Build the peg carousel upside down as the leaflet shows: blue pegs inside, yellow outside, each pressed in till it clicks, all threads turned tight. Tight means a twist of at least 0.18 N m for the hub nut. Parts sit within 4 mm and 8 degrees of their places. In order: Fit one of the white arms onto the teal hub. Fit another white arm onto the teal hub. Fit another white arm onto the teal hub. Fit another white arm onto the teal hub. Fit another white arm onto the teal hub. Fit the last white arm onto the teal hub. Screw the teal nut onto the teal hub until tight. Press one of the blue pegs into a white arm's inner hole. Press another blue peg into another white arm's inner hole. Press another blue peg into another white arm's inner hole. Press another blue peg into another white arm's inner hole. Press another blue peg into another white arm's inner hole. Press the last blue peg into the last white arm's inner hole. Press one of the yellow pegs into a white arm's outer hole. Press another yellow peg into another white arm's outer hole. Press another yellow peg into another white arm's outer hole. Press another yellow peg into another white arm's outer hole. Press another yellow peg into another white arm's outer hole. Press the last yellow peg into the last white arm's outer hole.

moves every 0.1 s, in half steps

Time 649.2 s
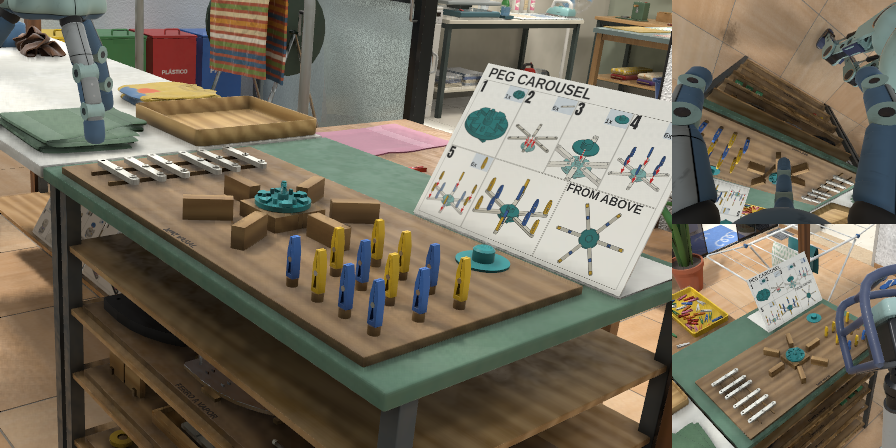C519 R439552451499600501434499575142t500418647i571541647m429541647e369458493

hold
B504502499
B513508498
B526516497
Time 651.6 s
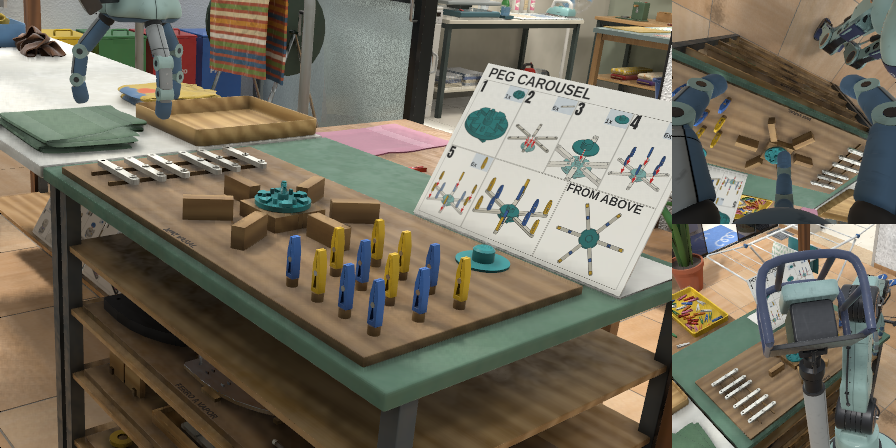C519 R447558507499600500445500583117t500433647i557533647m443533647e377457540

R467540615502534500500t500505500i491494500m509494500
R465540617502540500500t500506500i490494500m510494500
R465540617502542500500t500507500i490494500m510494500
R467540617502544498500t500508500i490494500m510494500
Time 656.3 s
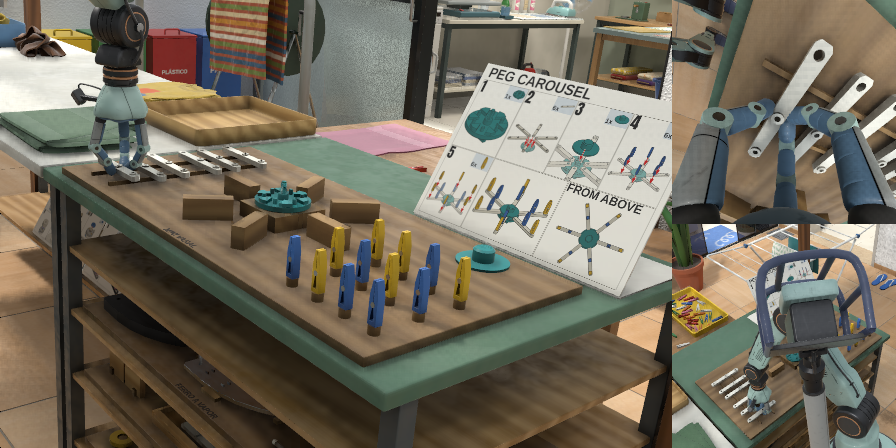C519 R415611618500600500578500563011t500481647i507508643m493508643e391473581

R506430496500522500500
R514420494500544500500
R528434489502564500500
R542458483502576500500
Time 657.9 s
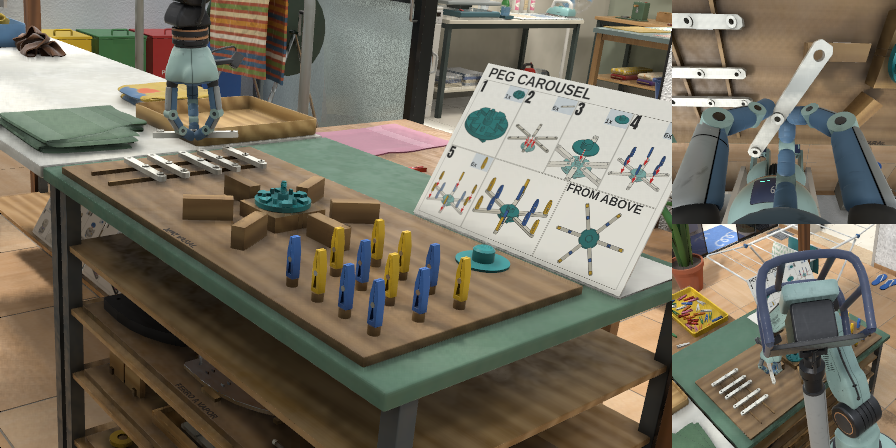C519 R451591604505600505511504401011t500481647i507508643m493508643e395468566

R553496479506580500500
R553496477506580500500
R557496478508580502500
R563500478508578502500
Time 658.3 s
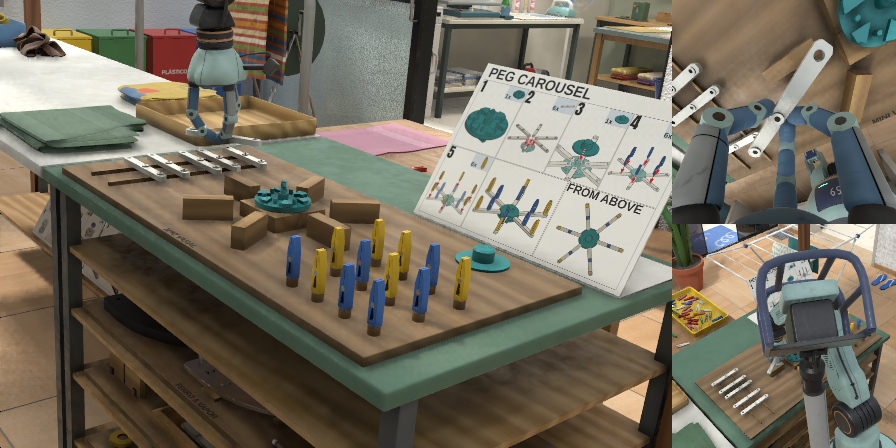C519 R462591599507600506452508413011t500481647i507508643m493508643e400470565

R565522476506566502500
R557542478504548500500
R536550487502526500500
R512544496
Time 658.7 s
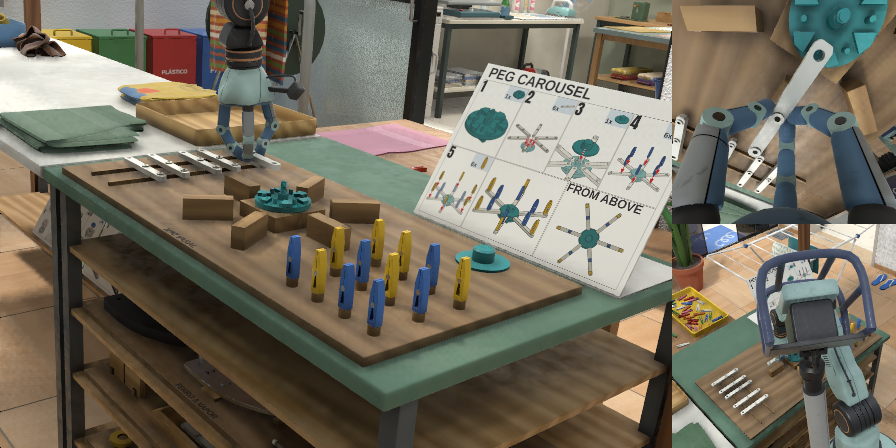C519 R474598595507600506423510437011t500481647i507508643m493508643e410476565

R502526498
R500510500
hold
hold
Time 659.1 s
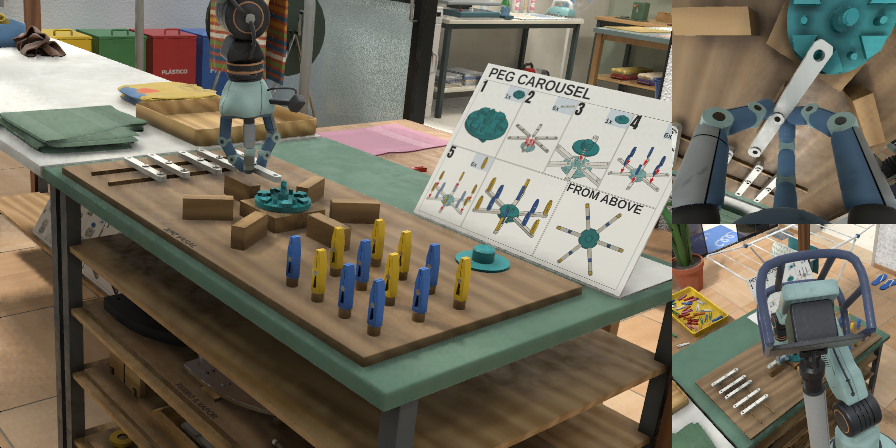C519 R474602595508599506423510437011t500481647i507508643m493508643e412478566

R498508500498504500500
R496514500496508500500
R496514500
R498510500t500513494i496493497m504492497
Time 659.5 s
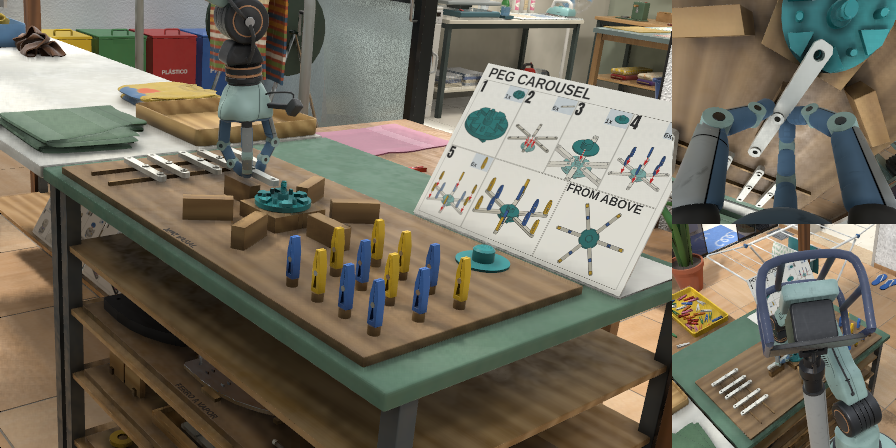C519 R474604595508600504421509439011t500481647i507508643m493508643e412479567

R500508500
R500508500
R500508500t500512495m506493496
R500508500
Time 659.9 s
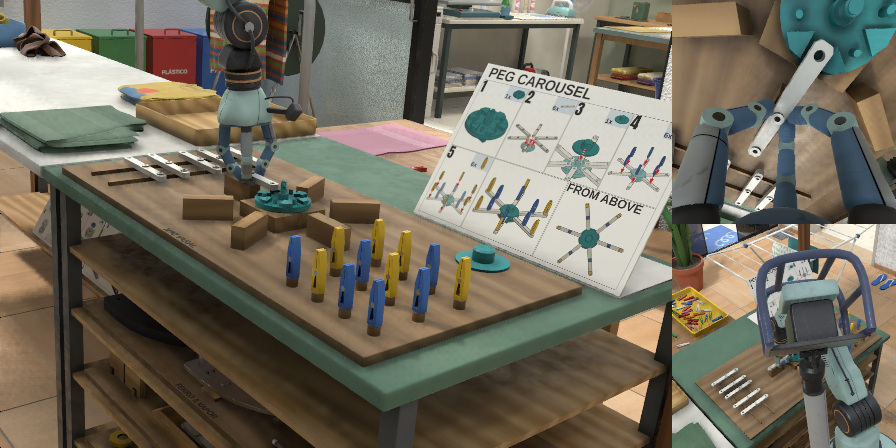C519 R474606594508600504421509439011t500481647i507508643m493508644e413480568

R500508500
R500506500
R500504500
hold
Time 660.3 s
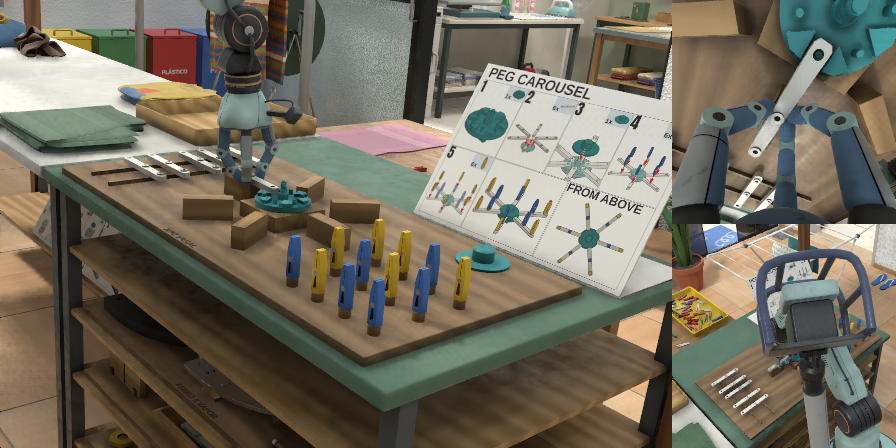C519 R474607594508600504421509439010t500481647i507508643m494508643e414480568

hold
Rt500506497i497497498m502497498
Rt500501500i499500500m500500501
Rt500498500i502501500m498501500
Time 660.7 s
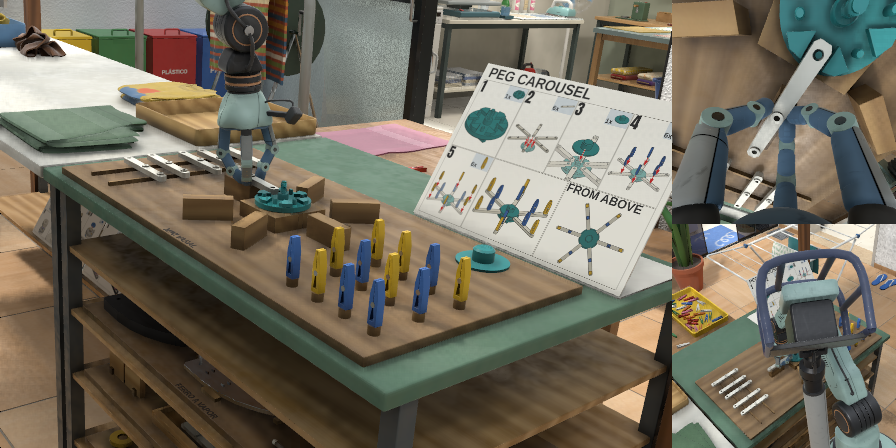C519 R474607594508600504421509439012t500479648i507508643m493508643e414480568

Rt500496499i504502500m496502500
Rt500493499i510504501m489505501
Rt500494499i512505503m485506503
Rt500498500i514505504m483506504
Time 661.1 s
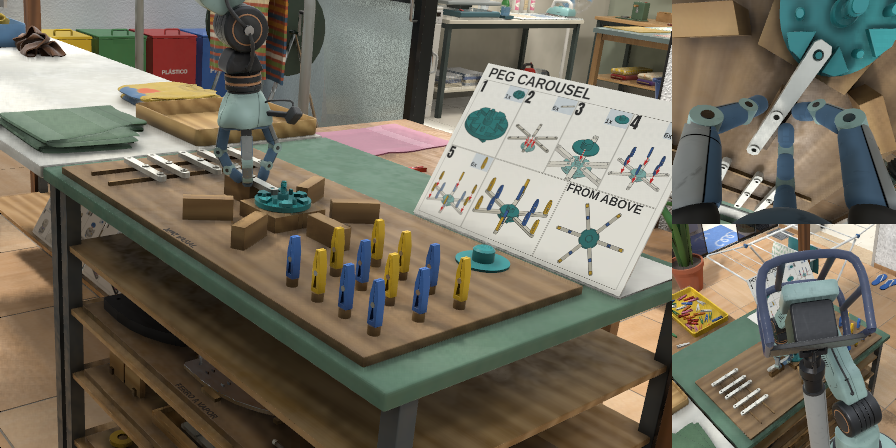C519 R474607594508600504421509439027t500472646i515511644m485511643e414480568

Rt500501500i513504504m484505504
Ri511504503m486505504
Ri502500500m486505504
R498492502i498499500m487506505
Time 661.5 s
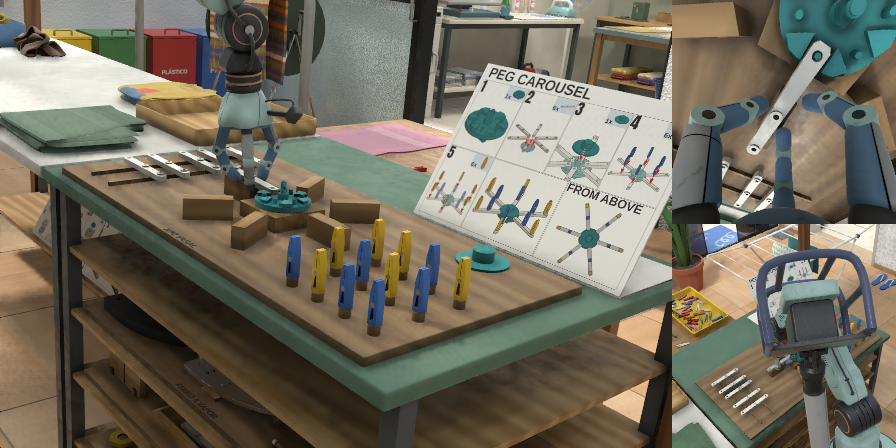C519 R474606594508600504421509439038t500474647i525514647m477512645e414480568

R496468502
R486450510498484500500i498499500m494503503
R469446519494454500500m506498499
R457460527492432500500m509496498
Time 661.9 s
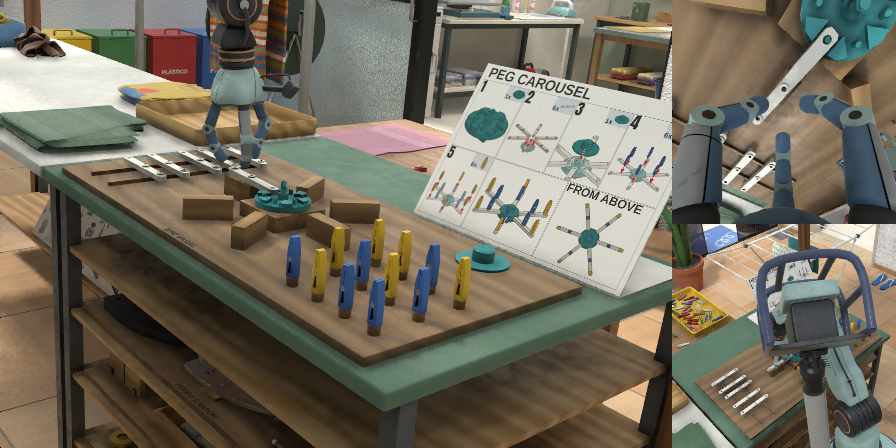C519 R469596597507600504437507423041t500474647i523513647m471516648e408475567

R453478531492422500500
R453492531494420500500m505498499
R455500529494420500500
R457500527494418500500
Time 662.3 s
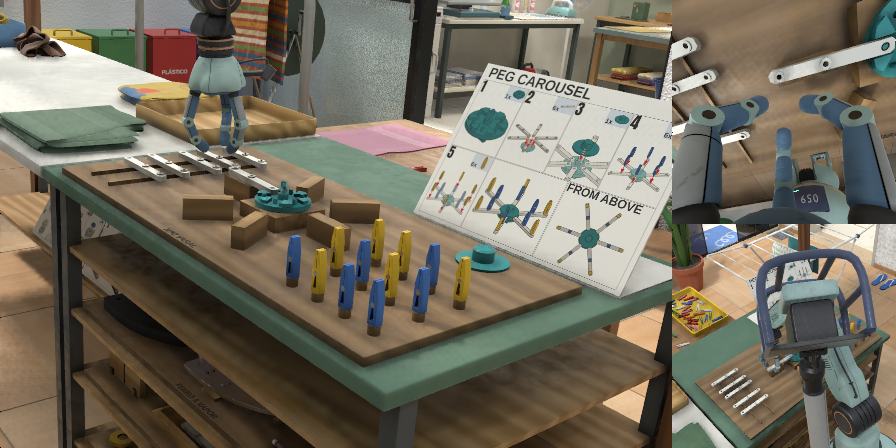C519 R459595604506600503492503400036t500474647i523513647m477513647e402472568

R459500525494420500500
R461502525496420500500
R461502525496418500500
R461502525494418500500
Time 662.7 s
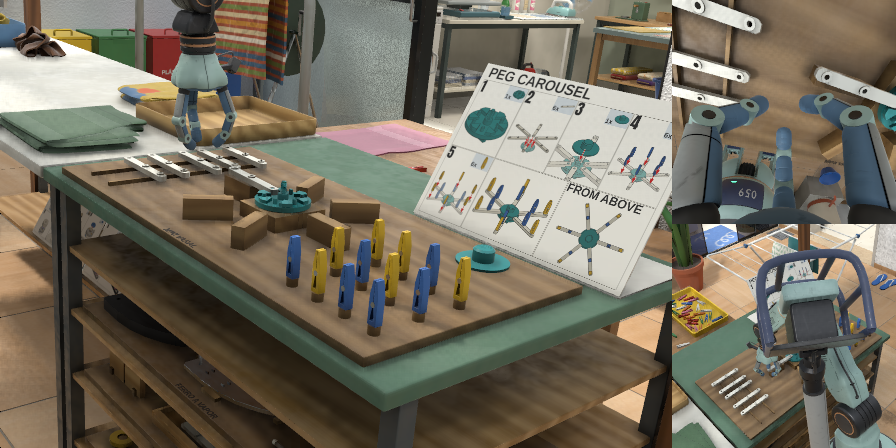C519 R451595609505600502551500414036t500474647i523513647m478513647e398471570

R461502525494418502500
R461502525496418502500
R461500525496420502500
R461500525496420500500
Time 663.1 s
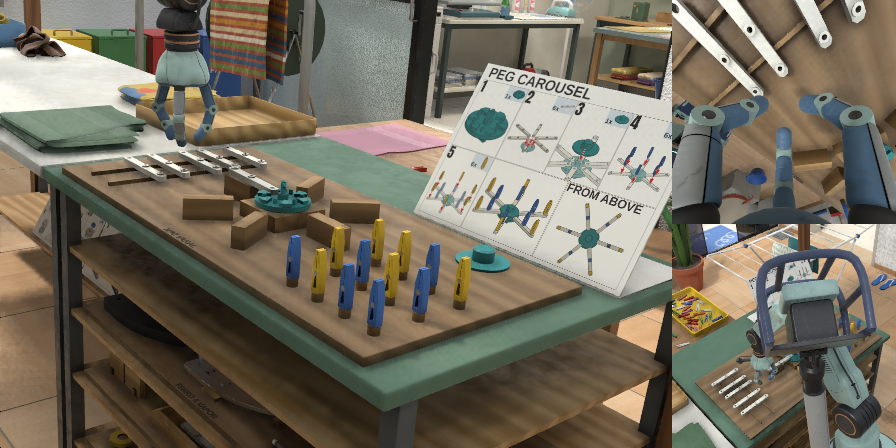C519 R442595615503600501592498460036t500474647i523513647m478513647e395470572

R459502525498418500500
R459506525498420502500
R457508527498418502500
R457516529498418502500
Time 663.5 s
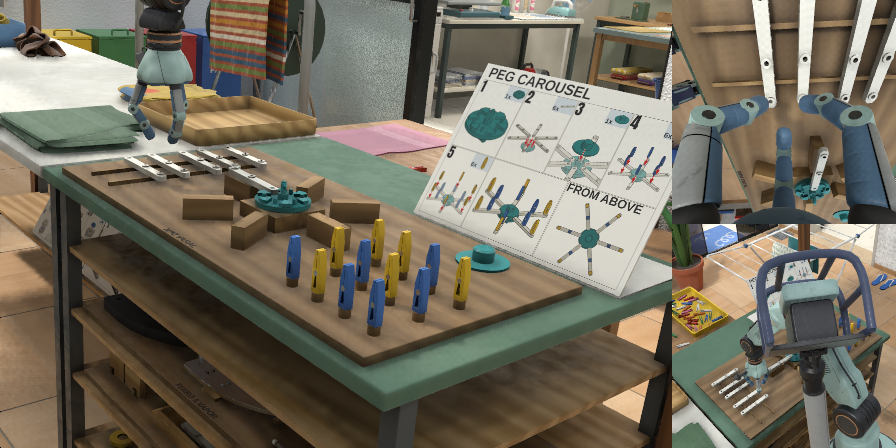C519 R433596620502600501598498520036t500474647i523513647m478513647e392470575

R455528529498418502500
R461538525498430502500
R473544519498450502500
R484538510500472502500
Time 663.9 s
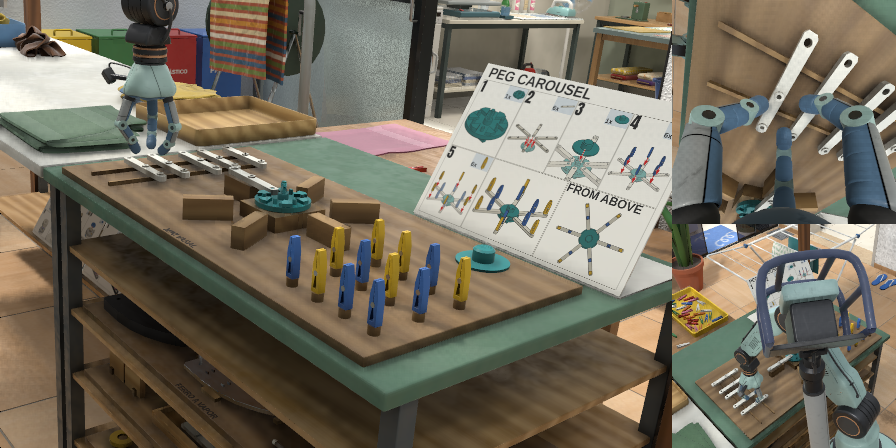C519 R426605625500600499579500562036t500474647i523513647m478513647e393473581

R494518504502490500500
R498502500500498500500
R500498500500500500500
R500500500
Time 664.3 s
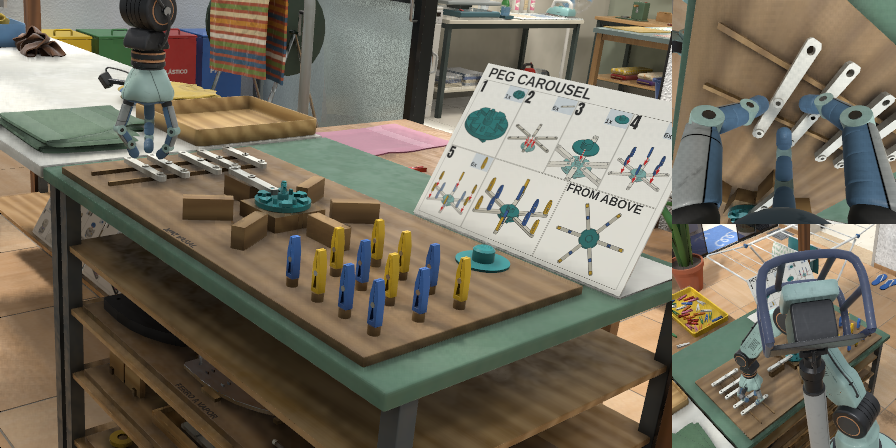C519 R425606626500600500577500563036t500474647i523513647m478513647e393474582

R500508500
R500524500
R500534500t500502500i496498499m504498499
R500534500t500506498i491496497m508495497
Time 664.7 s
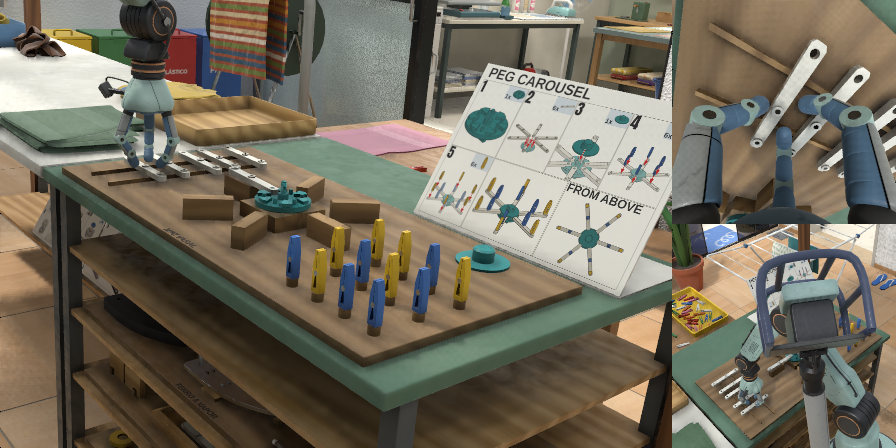C519 R425611625500600500577500563033t500475647i521512646m480512646e395476584

R500524500t500505500i495498500m505497500
R500512500t500504501i497498501m503498501
Rt500503501i498499501m502499501
Rt500505500i496498500m504498500
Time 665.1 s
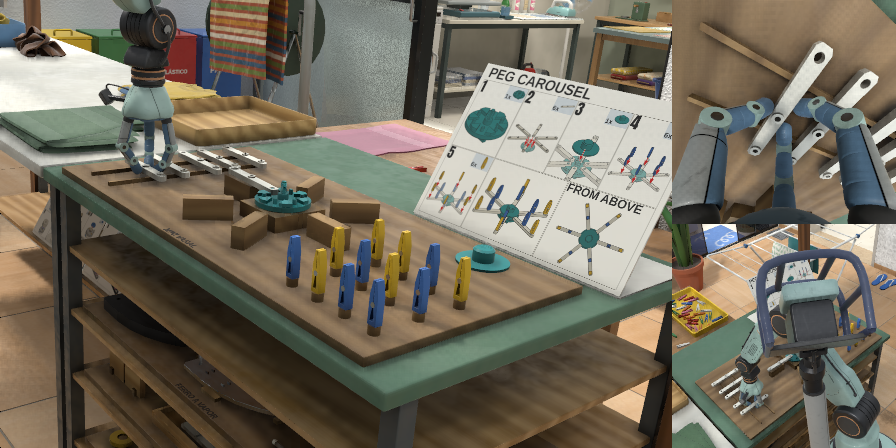C519 R425613625500600500577500563023t500480647i516510647m484509647e396478586

Rt500500499i495497500m502499500
Rm500499500
Ri495496500
Rt500503499i498498498m503498498
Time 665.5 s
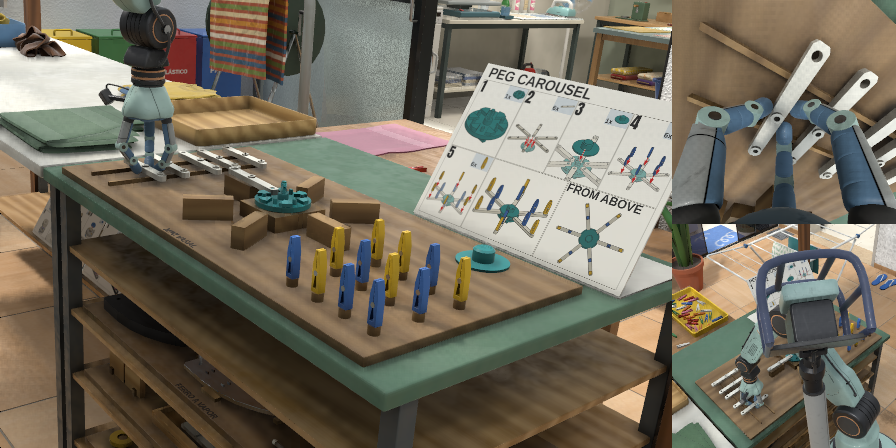C519 R425613626500600500577500563020t500478647i512508647m485509647e396478586

Rt500508498i494496496m508495496
Rt500512495i490493493m512493493
Rt500512495i489492493m511492494
Rt500512495i492491495m507493496
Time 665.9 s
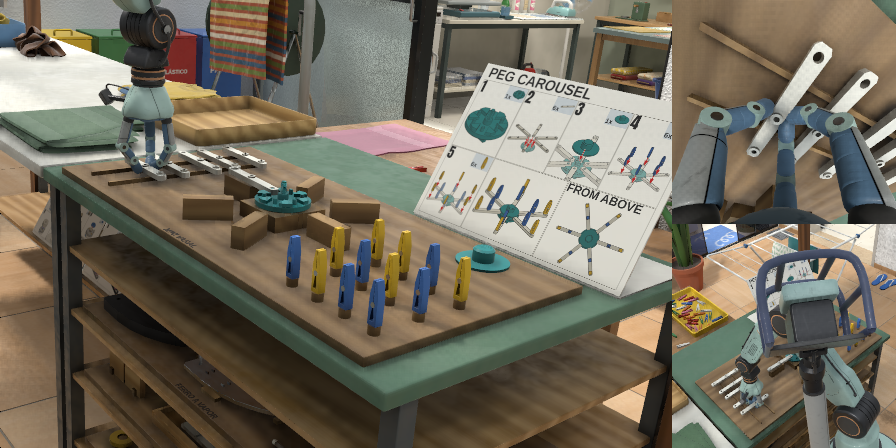C519 R425614626500600500577500563010t500480646i506507644m493507643e396478586

Ri497492497m502493498
Ri497491497m502492498
hold
hold
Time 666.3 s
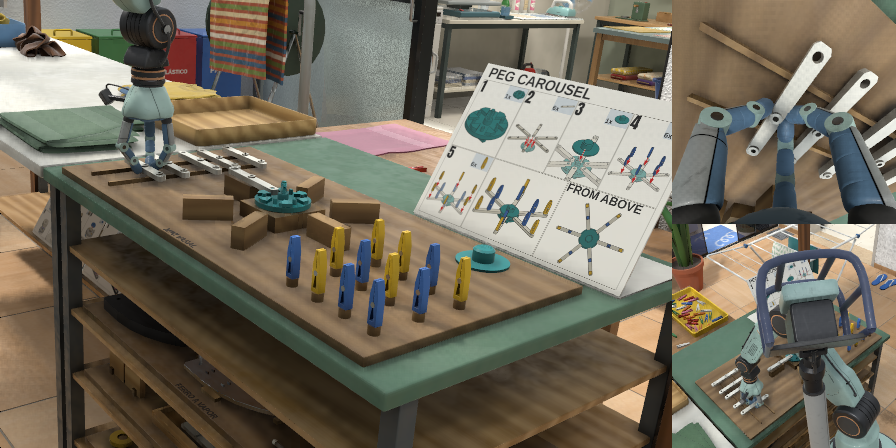C519 R425613626500600500577500563010t500480647i507507644m493506644e396478586

R500488500i498491497m501492498
R500466500
R504438494500510500500
R510414484502528500500t500513494i499491497m500492498
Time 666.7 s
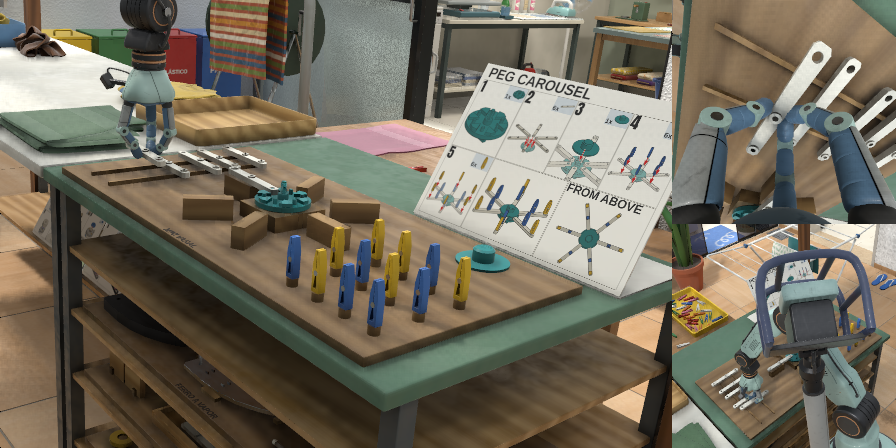C519 R426604625500600501581500559010t500479647i507506644m492506644e393474582

R523420467502548502500
R541448445502566502500
R554474433504576502500i500491498m499492499
R556488431504578504500
